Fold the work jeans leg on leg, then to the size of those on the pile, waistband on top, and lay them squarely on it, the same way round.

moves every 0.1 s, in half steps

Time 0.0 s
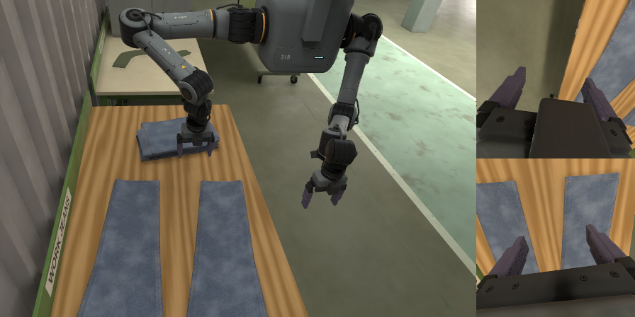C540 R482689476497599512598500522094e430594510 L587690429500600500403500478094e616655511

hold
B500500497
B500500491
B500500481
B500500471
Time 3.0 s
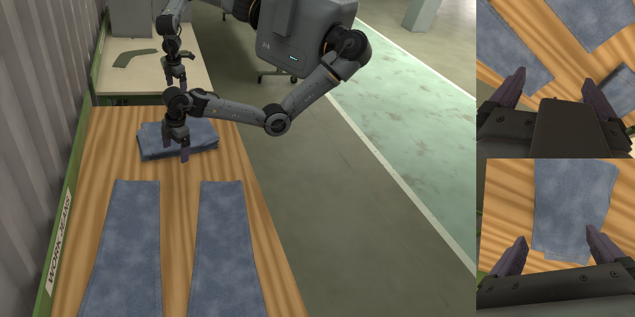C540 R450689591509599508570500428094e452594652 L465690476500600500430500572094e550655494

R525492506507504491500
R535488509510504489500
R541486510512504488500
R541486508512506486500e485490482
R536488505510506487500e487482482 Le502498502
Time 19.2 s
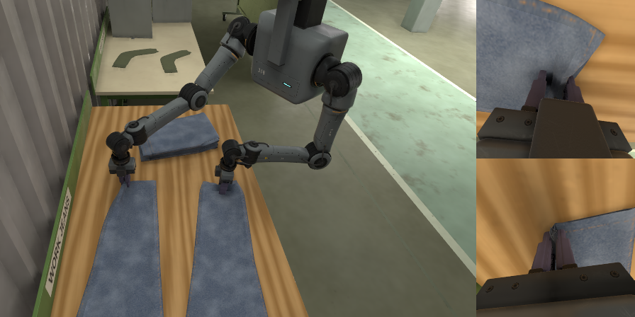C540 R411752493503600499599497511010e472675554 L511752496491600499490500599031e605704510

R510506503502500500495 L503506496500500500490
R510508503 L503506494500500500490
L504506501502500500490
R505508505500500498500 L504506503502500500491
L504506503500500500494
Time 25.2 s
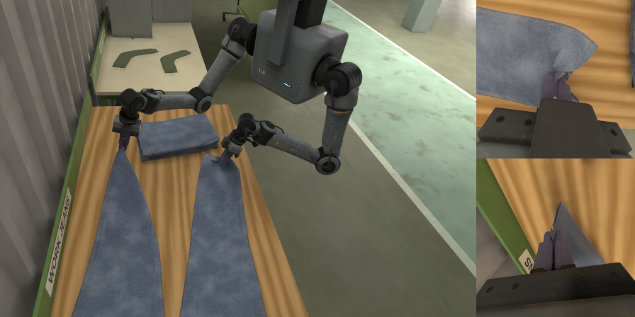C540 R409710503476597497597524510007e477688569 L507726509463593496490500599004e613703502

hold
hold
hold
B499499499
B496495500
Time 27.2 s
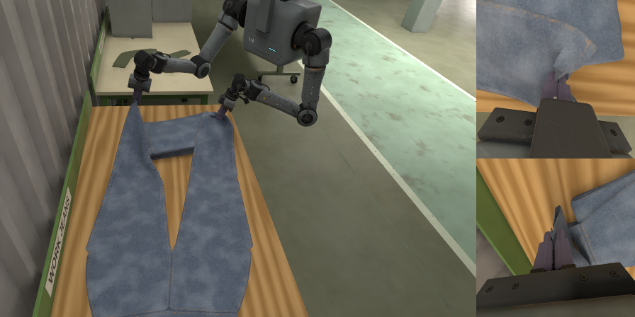C540 R402710590476597497596524511007e470688654 L500726597463593496489500599004e606703587

B467460501
B471465501
B476471500
B481477500
B486483500
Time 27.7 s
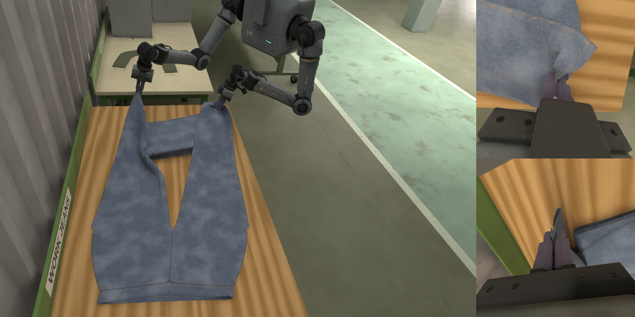C540 R400710611476597497596524511007e468688677 L498726619463593496488500599004e604703611

B492490500
hold
hold
hold
hold
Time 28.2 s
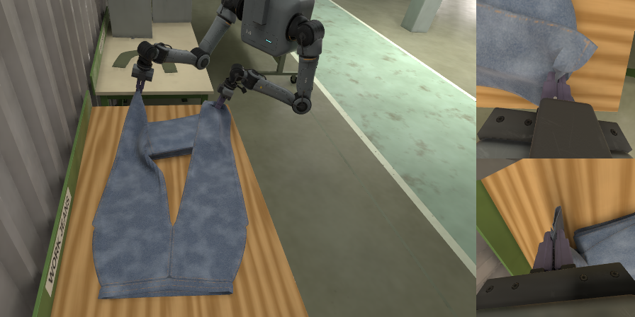C540 R400710613476597497596524511007e467688680 L498726620463593496489500599004e604703615

hold
hold
hold
hold
hold
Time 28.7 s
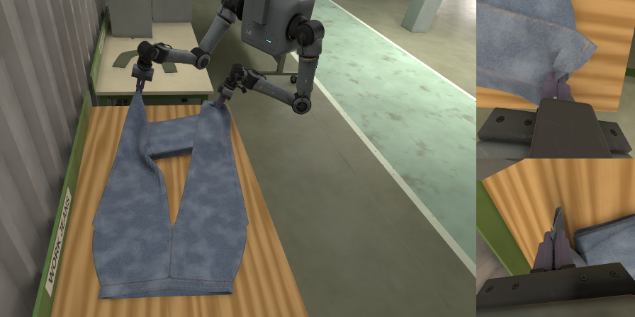C540 R400710613476597497596524511007e467688680 L498726621463593496489500599004e604703615

hold
hold
hold
hold
hold
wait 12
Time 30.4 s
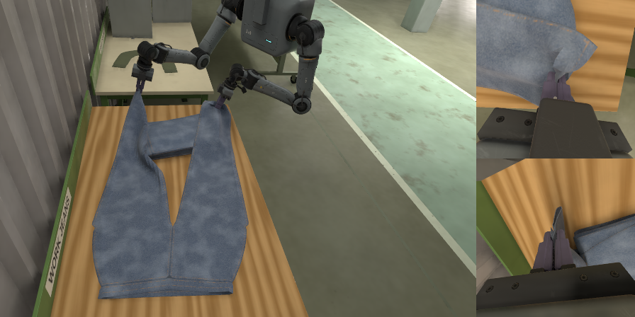C540 R400710613476597497596524511007e467688680 L498726620463593496489500599004e604703614

L498510502500500498500
L497520504501500496500
L495528507501502496500
L495534507501502494500
L495538509501500494500
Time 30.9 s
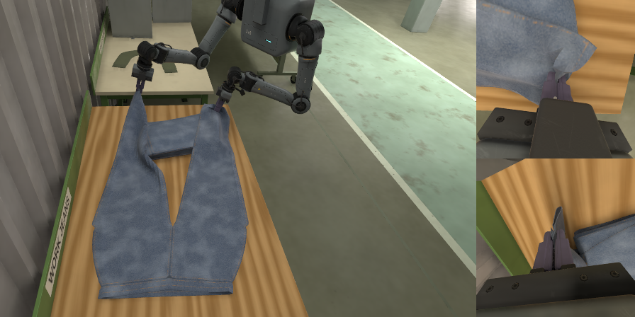C540 R400710613476597497596524511007e467688680 L497731621466594496489500599004e603703616

L495540509501500494500
L495542507501500492500
L495542509503500492500
L495538509503500492500
L497536510501500494500
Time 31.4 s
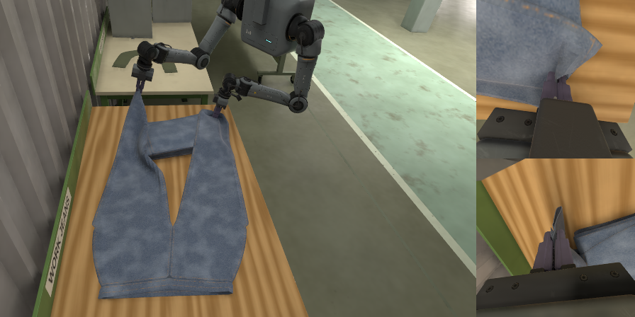C540 R400710613476597497596524511007e467688680 L496743623473596497489500599004e600703618

L497530508501500496500
L499524506501500496500
L501514506
hold
hold
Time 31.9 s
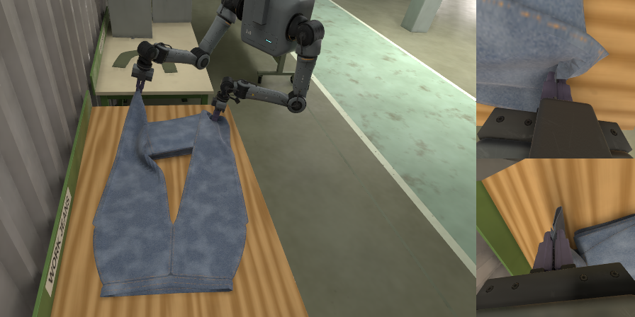C540 R400710613476597497596524511007e467688680 L495748624476597497489501599004e598703617

hold
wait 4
L499502508502500498516
L498502514500500498536
L497500520
L499498520502502500540
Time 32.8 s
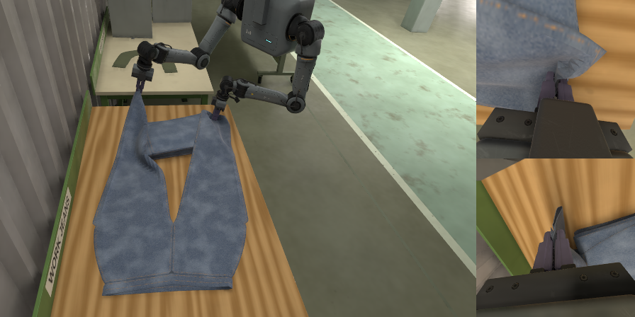C540 R400710613476597497596524511007e467688680 L495748627476597497489501599015e597703616

L499498522502502500540
L497496520500500500534
L498494512
L501488508
L501472506500500502500
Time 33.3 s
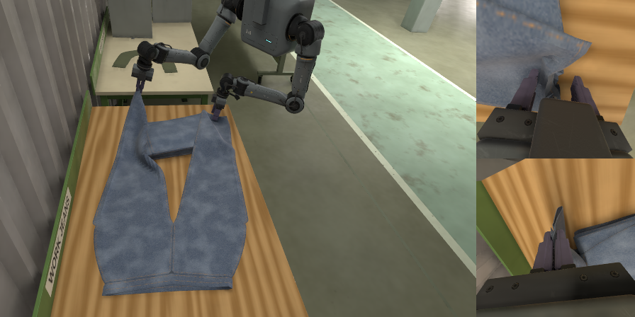C540 R400710613476597497596524511007e467688680 L495746631476597497490500599056e596703616

L502454502501500504500
L503442496501500504500
L503436492499500506500
L503432482499502508500
L504434470499504508500
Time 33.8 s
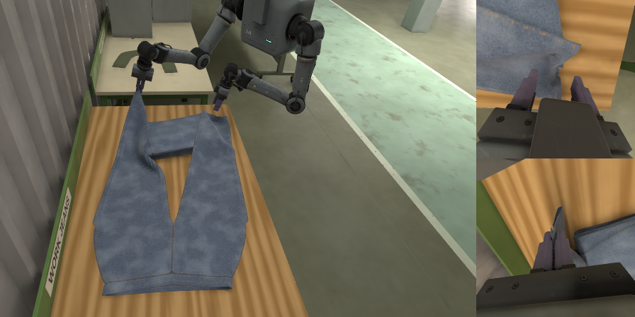C540 R400710613476597497596524511007e467688680 L495731629471596497490500600056e597703614

L506442456499506510500
L508450447499506510500
L512460447499504508500
L509470453499502506500
L504484470
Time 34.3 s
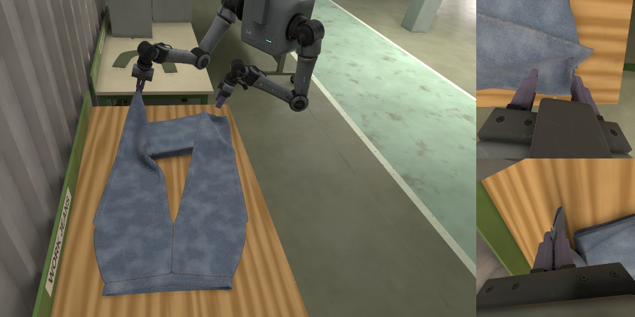C540 R400710613476597497596524511007e467688680 L498718616463593498495500600056e601703621

hold
hold
hold
hold
hold
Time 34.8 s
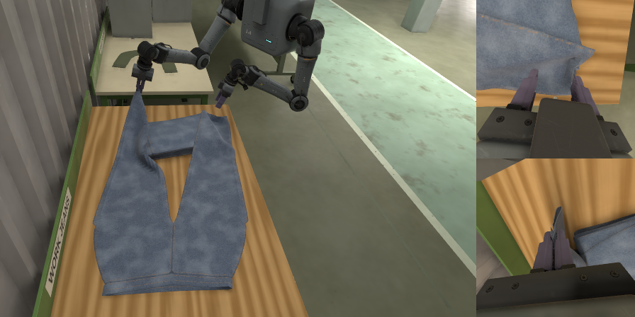C540 R400710613476597497596524511007e467688680 L498717615463593498495500600056e601703622

L500498484498494500500
R500498500500500502500 L501494468496488499500
R500498500499500504500 L501492456494482497500
R500498502499500504500 L503492450492480497497
R500498502499500504500 L504492446492478497500
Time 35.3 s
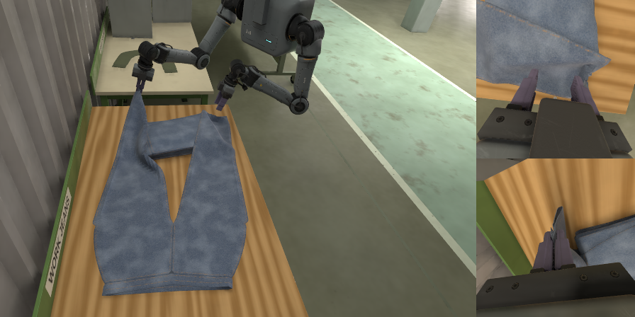C540 R400710613474596496596527511007e467688681 L499715604466593488481505598056e600703613

L507492440493476495500
R500498502499500504500 L507492436493474495500
R498498502499500504500 L510492433490474497500
R500500502499500504500 L515494429491472495500
R502500502499500506500 L517496426491470495500
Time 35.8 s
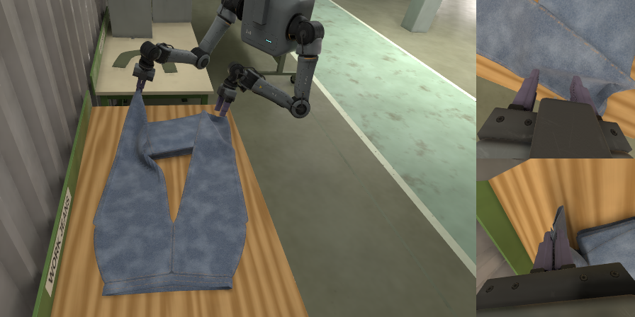C540 R400710613470595496595530511007e467689683 L502714586475593473457514589053e598700599

R500498502499500506500 L519496426496468499500
R500496502499500504500 L521496426502466502500
R500496502501500504500 L525498429506466503500
R500498502501500506500 L527498427506464503500
R500498502499500506500 L531498426504464503500
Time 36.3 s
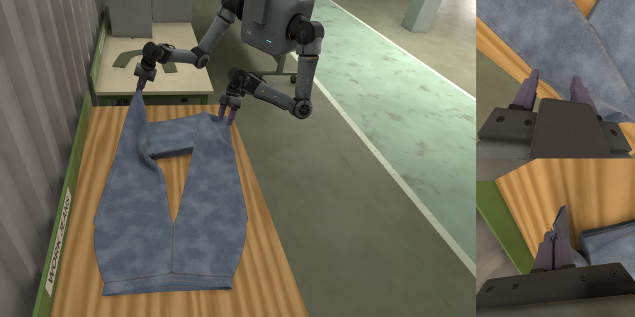C540 R400709614465594496593535511007e466689686 L508713565483593469430511570053e599699595

R500498502499500506500 L534498424504464503497
R500498502499500506500 L535498426506464503497
R500498502499500506500 L537498429506464503497
R500498502499500504500 L541500431504466503500
R500498502499502504500 L543500432504466503500
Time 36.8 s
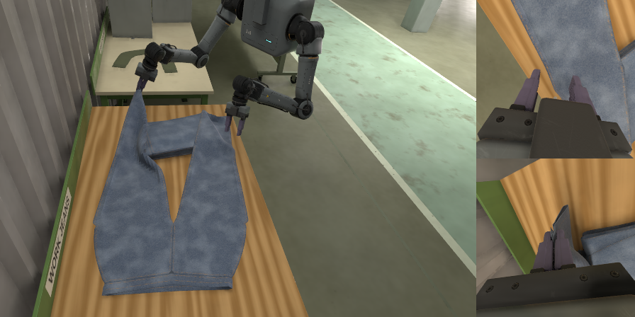C540 R400709614461592495591539511007e466690689 L519713545491595469410506543050e599698593

R500496502499502506500 L544500434504466503500
R500496502499500506500 L544498438504468503500
R500498502499500504500 L545498440504468503500
R500498502499500504500 L545500444504470503500
R498498502499500504500 L544500448504472503500
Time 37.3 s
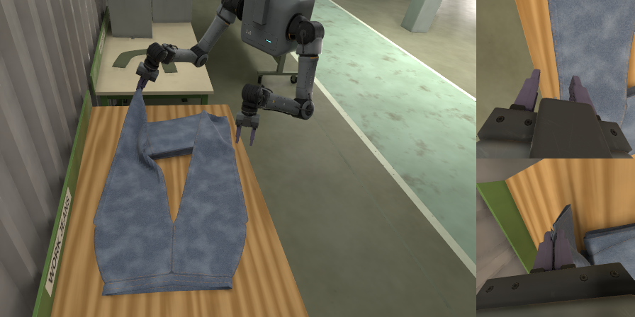C540 R400708615457590495589544510007e464690692 L531712528498596472401502514050e600697590

R500498502499500504500 L544500452502474500500
R500498502499500504500 L539500455502476500500
R500498502499500504500 L536500461502480502500
L533500467502482502500
R500500502502500502500 L528500474502484500500
